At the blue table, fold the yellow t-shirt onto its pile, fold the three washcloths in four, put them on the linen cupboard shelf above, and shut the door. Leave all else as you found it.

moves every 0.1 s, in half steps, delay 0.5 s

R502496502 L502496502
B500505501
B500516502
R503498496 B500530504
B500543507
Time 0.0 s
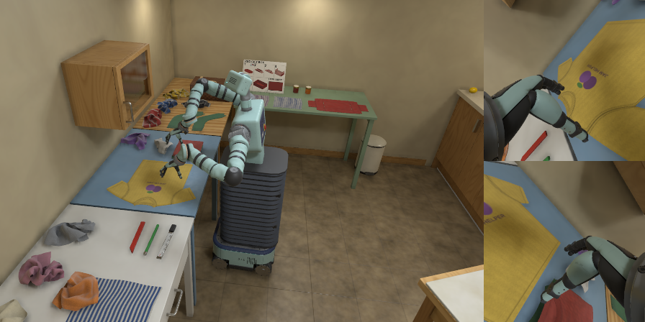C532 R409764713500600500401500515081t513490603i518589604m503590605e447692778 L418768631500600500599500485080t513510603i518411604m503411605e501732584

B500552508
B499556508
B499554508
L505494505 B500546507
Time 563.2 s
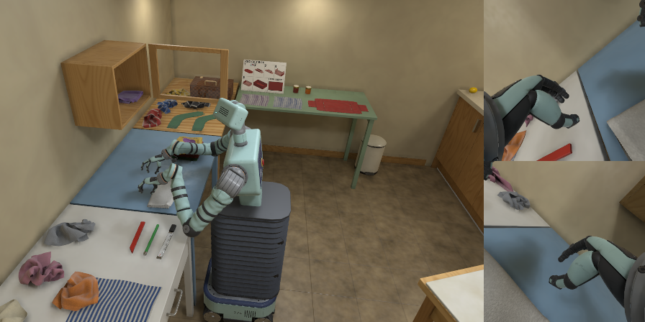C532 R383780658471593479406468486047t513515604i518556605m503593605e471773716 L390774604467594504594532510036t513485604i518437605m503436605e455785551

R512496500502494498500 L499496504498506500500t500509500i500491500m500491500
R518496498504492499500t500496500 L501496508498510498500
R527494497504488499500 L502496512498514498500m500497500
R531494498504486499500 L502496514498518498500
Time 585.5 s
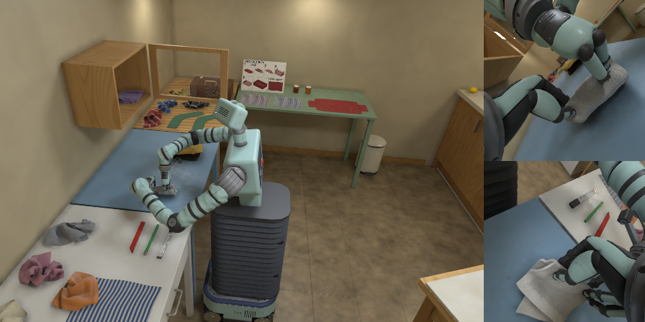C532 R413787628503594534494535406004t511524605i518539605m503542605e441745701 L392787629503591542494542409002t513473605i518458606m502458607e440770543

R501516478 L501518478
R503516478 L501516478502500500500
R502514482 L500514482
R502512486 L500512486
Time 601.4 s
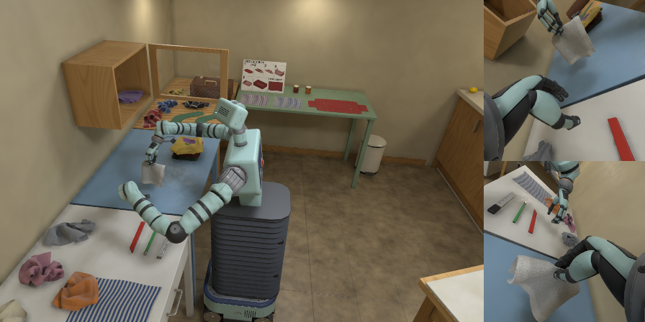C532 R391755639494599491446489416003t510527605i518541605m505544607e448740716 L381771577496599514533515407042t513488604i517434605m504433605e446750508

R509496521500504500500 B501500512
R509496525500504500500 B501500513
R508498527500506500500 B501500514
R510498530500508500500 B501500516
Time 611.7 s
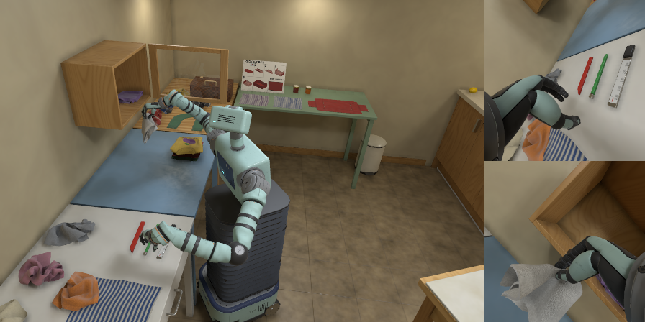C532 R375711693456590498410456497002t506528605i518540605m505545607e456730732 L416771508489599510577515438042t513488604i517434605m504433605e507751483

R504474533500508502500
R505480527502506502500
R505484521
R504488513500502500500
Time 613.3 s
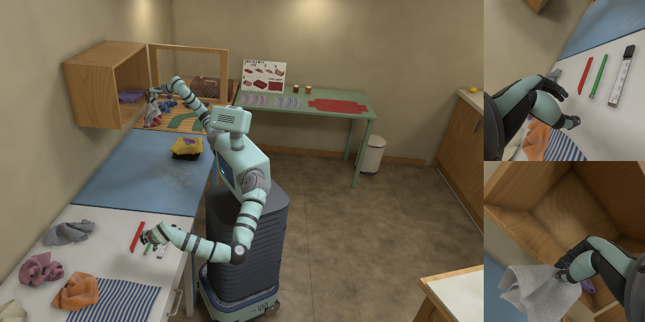C532 R375697714453588505412453509002t506528605i518540605m505545607e456726732 L416771508489599509577515438042t513488604i517434605m504433605e507751483

hold
hold
hold
hold
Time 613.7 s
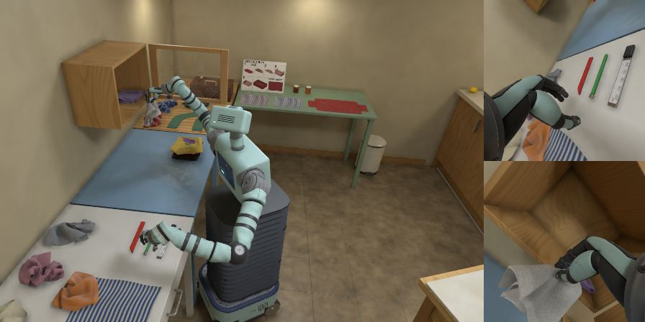C532 R375697714453588505412453509002t506528605i518540605m505545607e456726732 L416771508489599509577515438042t513488604i517434605m504433605e507751483

hold
hold
hold
hold
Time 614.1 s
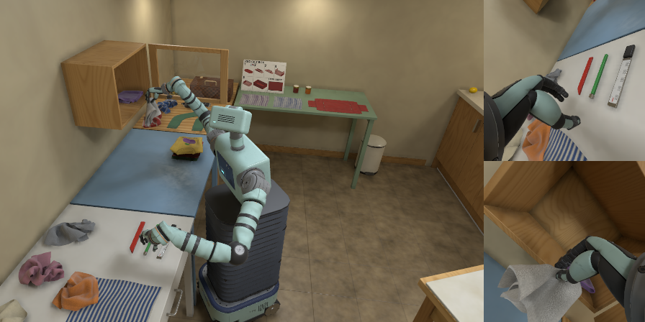C532 R375697713453588505412453509002t506528605i518540605m505545607e456726732 L416771508489599509577515438042t513488604i517434605m504433605e507751483

hold
R502496498
R498496500
R492496501
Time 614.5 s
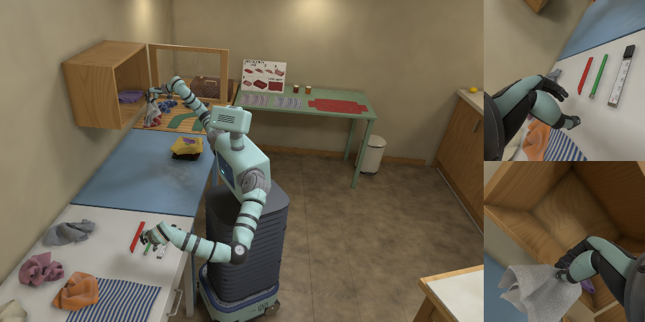C532 R375697713453588505412453509002t506528605i518540605m505545607e456726732 L416771508489599509577515438042t513488604i517434605m504433605e507751483

R488498500
R482498500
R478498501
R472498500500502502500
R469496502
R467498502
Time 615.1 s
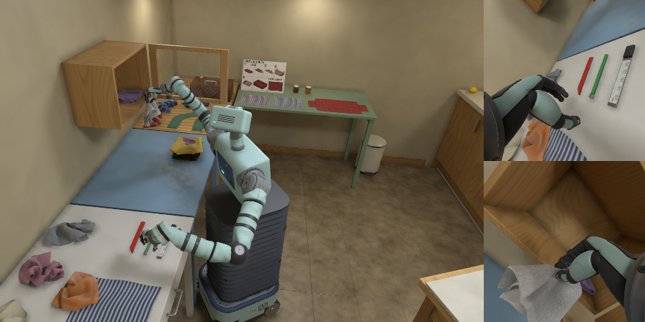C532 R374697714454588505412453509002t506528605i518540605m505545607e455726732 L416771508489599509577515438042t513488604i517434605m504433605e507751483

R466498501
R466498501
R467498502
R467498502
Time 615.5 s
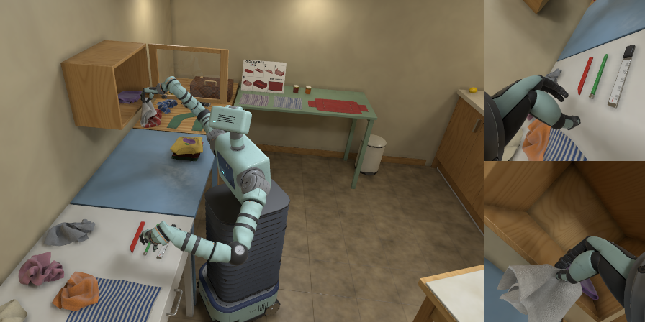C532 R367697714453588505412453510002t506528605i518540605m505545607e453724731 L416771508489599509577515438042t513488604i517434605m504433605e507751483

R466498501
R465498503
R467498504
R467498502
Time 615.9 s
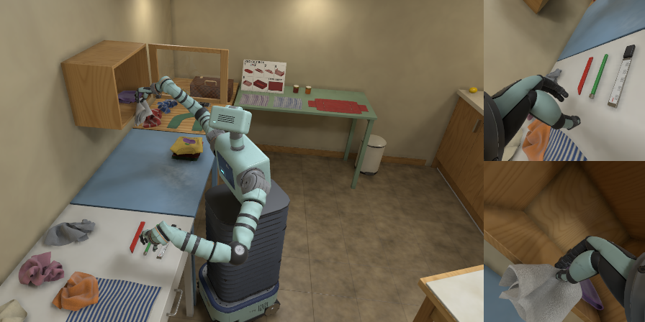C532 R359698714453588505412453510002t506528605i518540605m505545607e450721730 L416771508489599509577515438042t513488604i517434605m504433605e507751483

R467498502
R465498503
R465498503
R466498501
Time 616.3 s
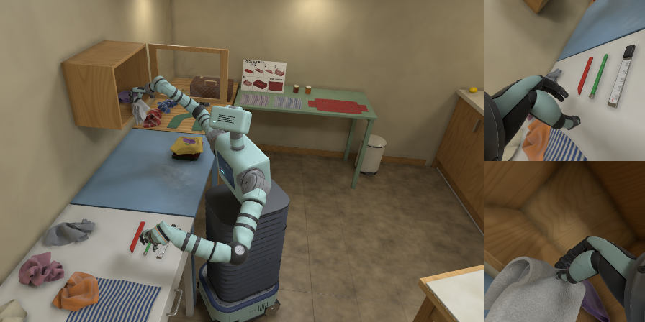C532 R351698715453588505412453510002t506528605i518540605m505545607e447717729 L416771508489599509577515438042t513488604i517434605m504433605e507751483

R467498502
R467498504
R467500504
R467500504
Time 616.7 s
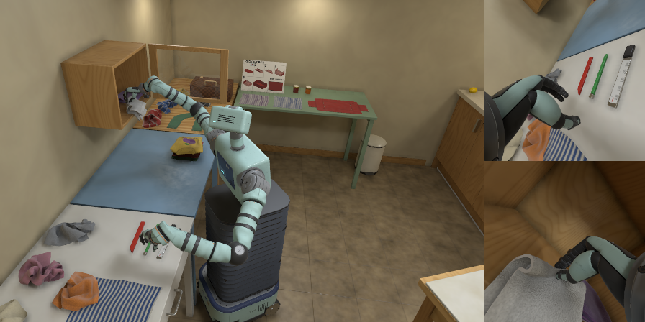C532 R342699716453588505412453510002t506528605i518540605m505545607e443712727 L416771508489599509577515438042t513488604i517434605m504433605e507751483

R467500504
R467500502
R469502502
R473506503
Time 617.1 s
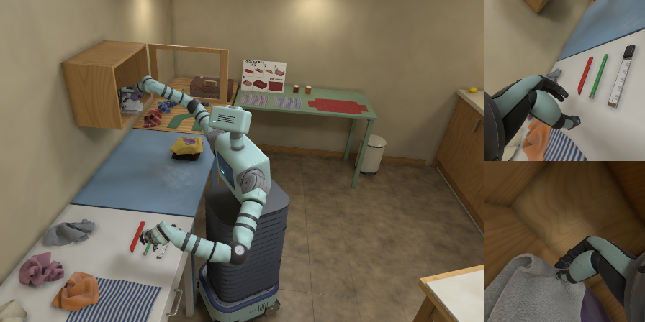C532 R334699717453588505412453510002t506528605i518540605m505545607e440706723 L416771508489599509577515438042t513488604i517434605m504433605e507751483

R479506503
R484504502
R488502500
R494502499
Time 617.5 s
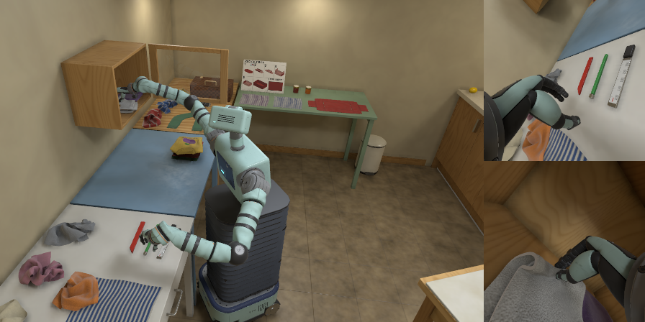C532 R326700718453588505412453510002t506528605i518540605m505545607e437698718 L416771508489599509577515438042t513488604i517434605m504433605e507751483

R498502500
hold
hold
hold
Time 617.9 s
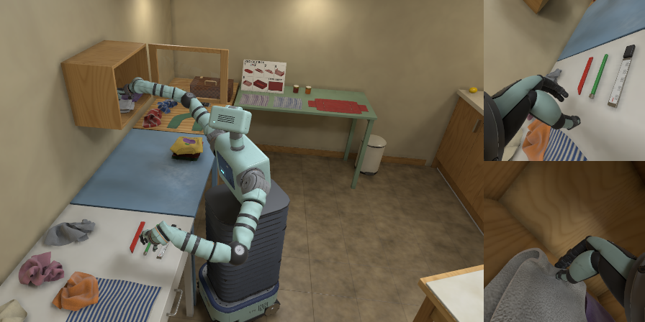C532 R321702718453588505412453510002t506528605i518540605m505545607e434692713 L416771508489599509577515438042t513488604i517434605m504433605e507751483

R502496498
R498498500
R496498499500500498500
R496498499
R496498497
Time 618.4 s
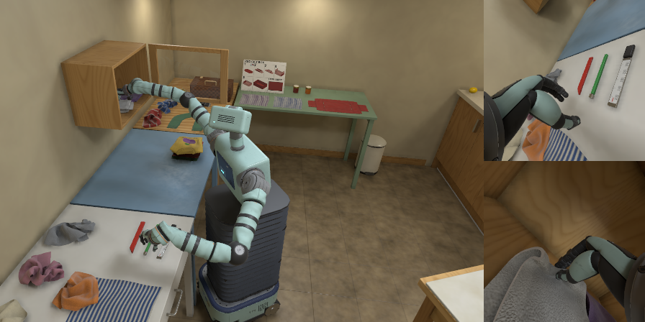C532 R319703718453588505412453510002t506528605i518540605m505545607e432691711 L416771508489599509577515438042t513488604i517434605m504433605e507751483

R496498497500500500500
R496498499500500498500
R498500500
hold
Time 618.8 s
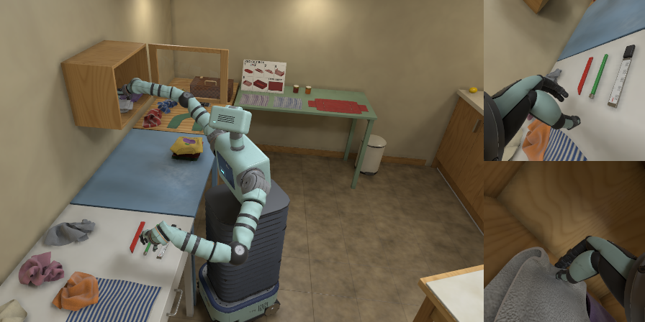C532 R318703718454589505412454510002t506528605i518540605m505545607e431690709 L416771508489599509577515438042t513488604i517434605m504433605e507751483

hold
hold
Ri499504501m498505500
hold
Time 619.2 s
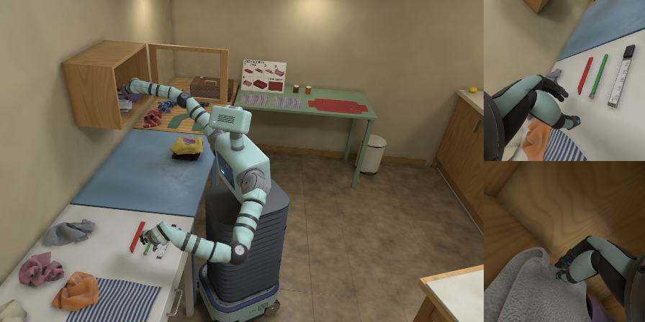C532 R317704718455589505411455510002t506528605i518540605m505545607e429689706 L416771508489599509577515438042t513488604i517434605m504433605e507751483

Ri499504501m499505500
Ri499504501m500505500
Ri500504500m500505499
Ri500504500m500505499
Ri500505500m499505499
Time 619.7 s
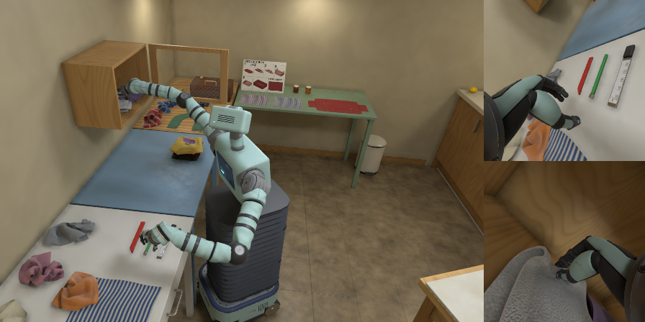C532 R316704718455589505411455510003t507531604i518544606m505550608e428689706 L416771508489599509577515438042t513488604i517434605m504433605e507751483

Rm499505499
Ri500505501m500505499
Ri500505500m500505498
Ri500505500m500505498
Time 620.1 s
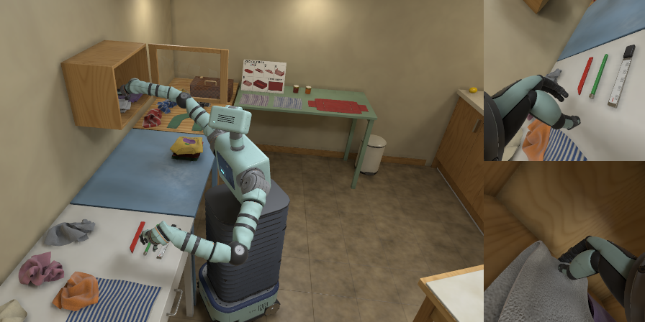C532 R316704718455589505411455510004t511542601i517555608m504560609e428689706 L416771508489599509577515438042t513488604i517434605m504433605e507751483

Ri500505500m500505499
Ri500505499m500506499
Ri500505499m500506499
Ri500504499
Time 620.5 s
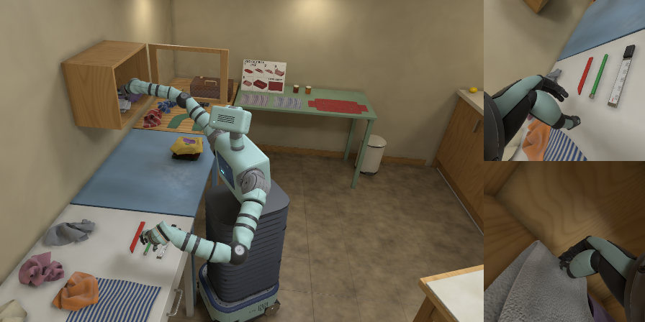C532 R316704718455589505411455510004t513548598i517561609m504567608e428689706 L416771508489599509577515438042t513488604i517434605m504433605e507751483

R506494499i500504499
Ri500504499
Ri500504499
Ri500504499
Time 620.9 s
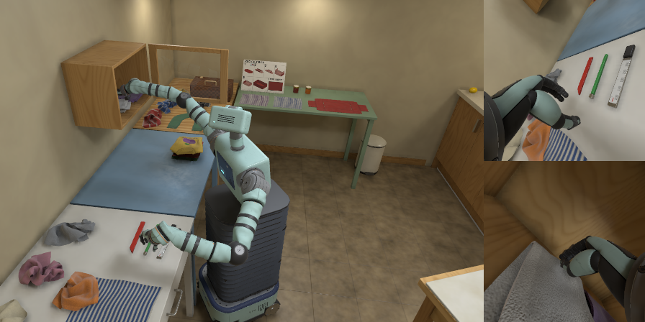C532 R316704718455589505411455510007t515551597i517567608m503573606e428689706 L416771508489599509577515438042t513488604i517434605m504433605e507751483

Ri500504499
R504492499i500503499
R506486497500498502500i500501499
R508478497499498504500
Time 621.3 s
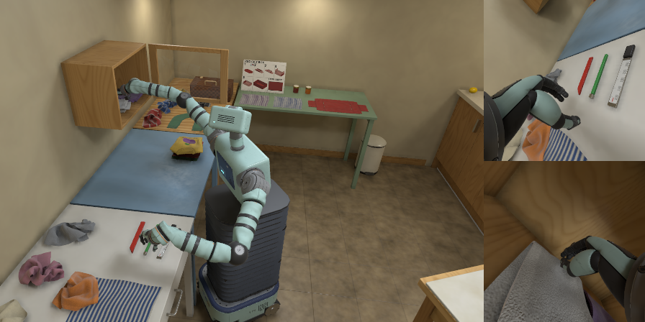C532 R316704718455589505411455510011t515551596i517572607m503576605e428689706 L416771508489599509577515438042t513488604i517434605m504433605e507751483

R510470499501500504500
R510468499501500504500
R510468497499500504500
R510470497499500504500
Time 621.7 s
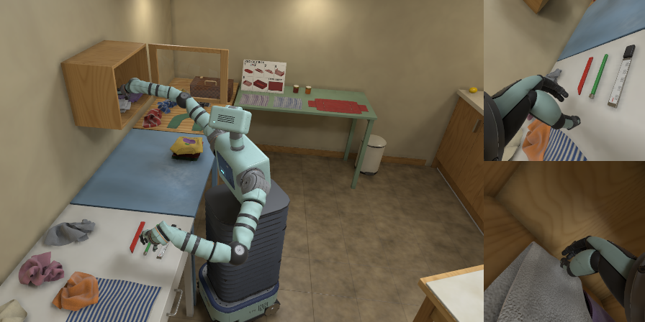C532 R316703718455589505411455509013t515551596i517576606m503576605e428689706 L416771508489599509577515438042t513488604i517434605m504433605e507751483

R508476497501500504500
R508482499
hold
hold
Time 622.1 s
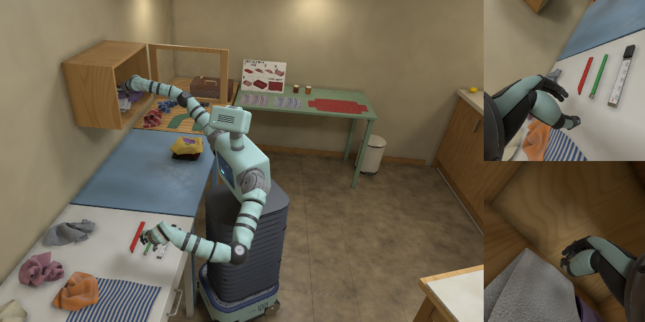C532 R317698718452588505413452509013t515551596i518576605m503576605e429688706 L416771508489599509577515438042t513488604i517434605m504433605e507751483

hold
R510494497t498468508i500490500m500489500
R519490496t498465508
R531482498498500500500t499468505i500492500
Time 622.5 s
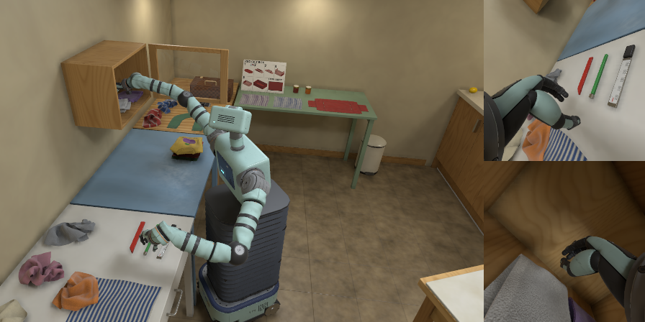C532 R318694718450587505414450509013t515551596i518576605m503576605e430687707 L416771508489599509577515438042t513488604i517434605m504433605e507751483

R543478496498500498500
R551476493
R553476493500500498500
R555478493501500496500
R556482491
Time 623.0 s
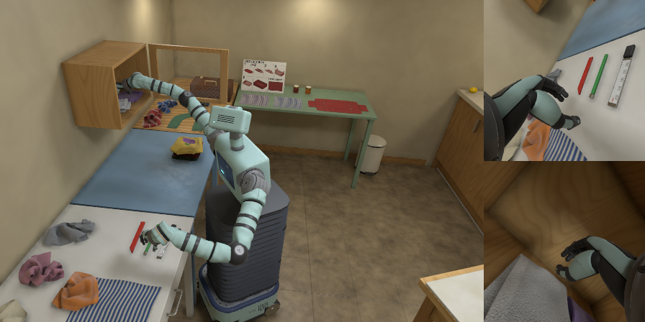C532 R320693718450587505414450509027t513529603i517569605m503568605e432688709 L416771508489599510577515438042t513488604i517434605m504433605e507751483

R556486491499500496500
R558488491
R558490490501498494500
R558490488501498494500
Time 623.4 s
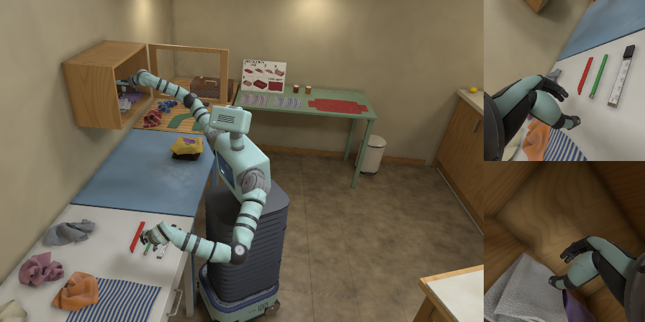C532 R329688717451587505413451509040t513513604i517566605m503566605e436695717 L416771508489599509577515438042t513488604i517434605m504433605e507751483

R558492488499498494500
R556494487499498492500
R554494487
R548494488501498494500
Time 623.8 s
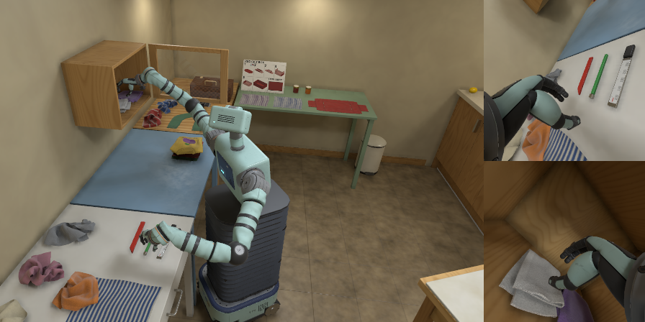C532 R341686715453588504412453510040t513513604i517566605m503566605e438705722 L416771508489599510577515438042t513488604i517434605m504433605e507751483

R536496491
R523498493499498496500
R513498496
hold
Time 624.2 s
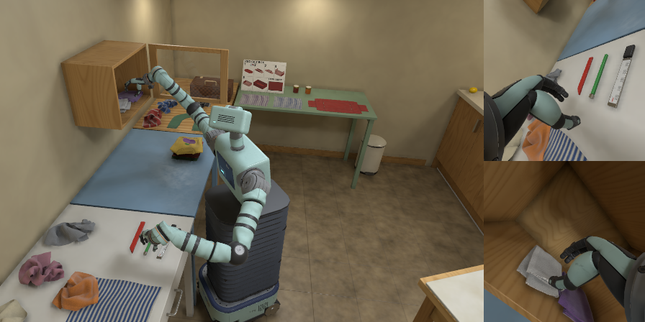C532 R353685713456590504411456509040t513513604i517566605m503566605e439711724 L416771508489599509577515438042t513488604i517434605m504433605e507751483

hold
hold
hold
R508496497
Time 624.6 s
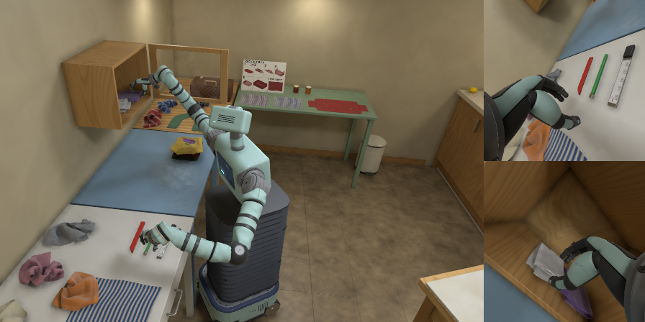C532 R361684711459591503409458508040t513513604i517566605m503566605e440713725 L416771508489599509577515438042t513488604i517434605m504433605e507751483

R517496494500498500500
R530496490
R540498485502496500500
R551500479502494500500
R558502473500494500500
R553506469500494498500
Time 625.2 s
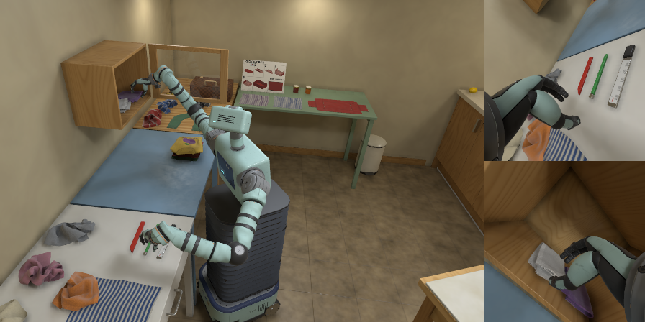C532 R361684711459591503409459508040t513513604i517566605m503566605e440713725 L416771508489599509577515438042t513488604i517434605m504433605e507751483

R541510461500492498500
R526514455500488498500
R514520451499486496500
R505528446499484496500
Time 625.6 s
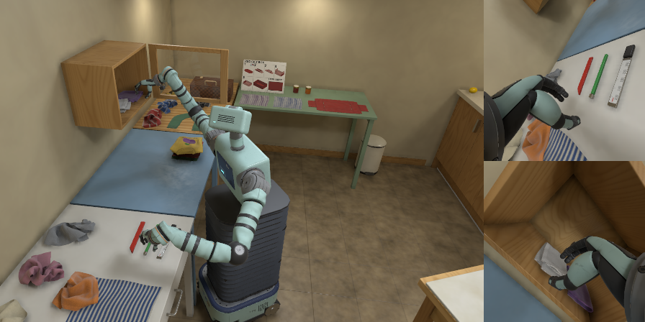C532 R369685708459591502409459505040t513513604i517566605m503566605e441717726 L416771508489599509577515438042t513488604i517434605m504433605e507751483

R502534440500484498500
R501538434500484498500
R499540431498486498500
R499542431498486498500
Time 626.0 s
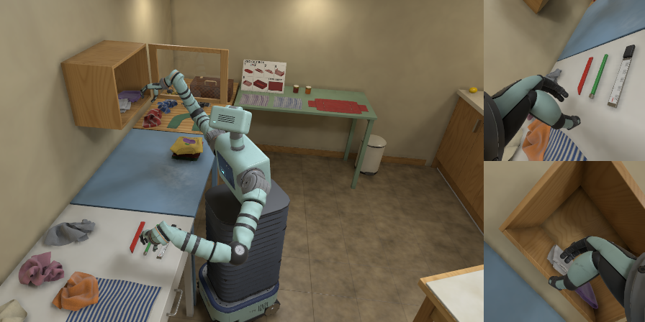C532 R378688699459591500409459499040t513513604i517566605m503566605e443720727 L416771508489599509577515438042t513488604i517434605m504433605e507751483

R499542433500484498500
R496540437501484496500
R494540439501486494500
R496540439501488494500
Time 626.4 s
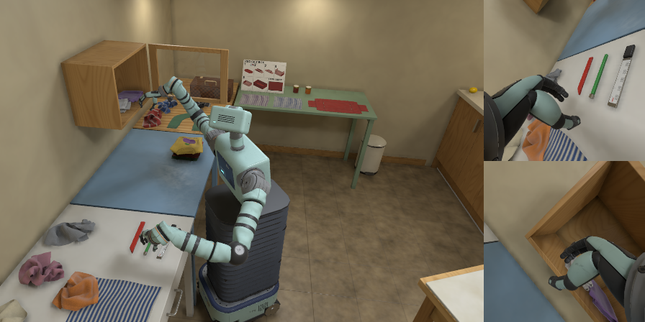C532 R378696686461592496409461488040t513513604i517566605m503566605e443722727 L416771508489599509577515438042t513488604i517434605m504433605e507751483

R496538441501488494500
R496538441503488494500
R496538441503488492500
R493540443501490492500
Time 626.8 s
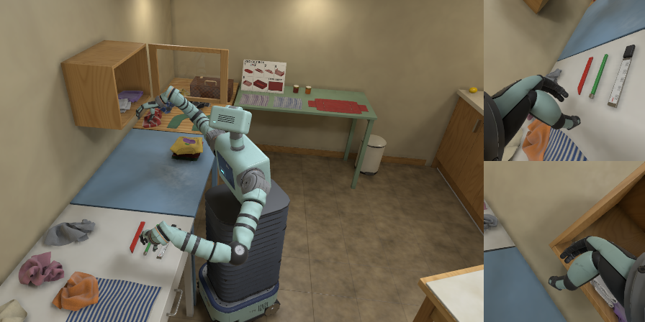C532 R377706671464593492410463478040t513513604i517566605m503566605e442723727 L416771508489599509577515438042t513488604i517434605m504433605e507751483

R493540443501490494500
R493540443501488494500
R493540443501488494500
R495536449503490494500
